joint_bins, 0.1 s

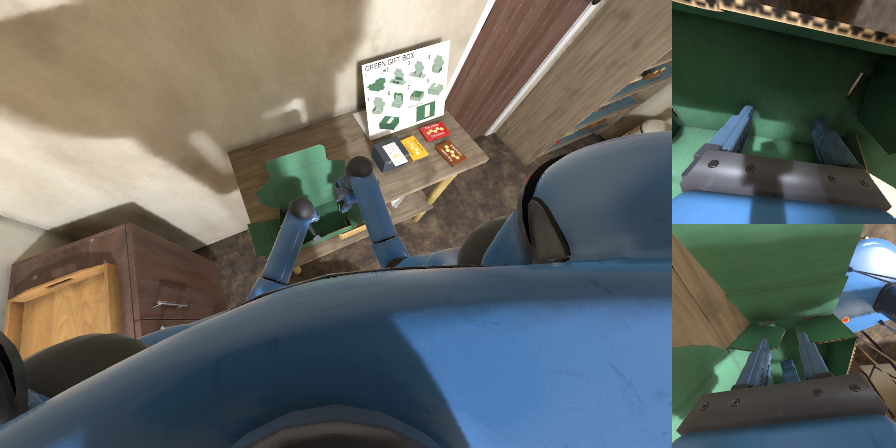R joints -4 3 104 11 -103 -92, 464 -149 881, 6 19 -98, -99 -14 -9, 40. L joints -34 5 90 -10 -84 40, 460 8 818, 26 3 -96, -11 99 0, 83. Torso joints 734. Base. Head -16 67. Camera 83 -15 1635, 38 -11 -92, -28 -96 0

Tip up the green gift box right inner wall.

128 128 128 128 128 128 113 128 128 129 128 127 128 227 128 128 128 128 128 128
